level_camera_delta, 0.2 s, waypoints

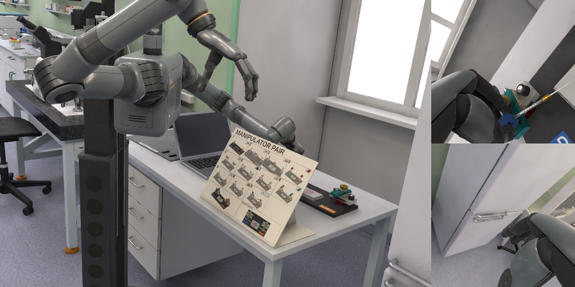R 37 184 963, 0 100 1, 95 0 -31, 96, tips 17 -13 122, 29 106 123, 6 107 125, -18 107 121. L 345 613 1673, -19 94 29, -80 3 -60, 11, tips 17 -32 123, 25 -59 125, 6 -60 124, -13 -42 57. Base. Camera 715, 2 31 95, 100 -7 0

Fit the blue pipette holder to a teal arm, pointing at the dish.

R500500500t500500500i500500500m500500500r500500500 L500503500500500500489t502486496i499509497m500505498r500501501 B500500500
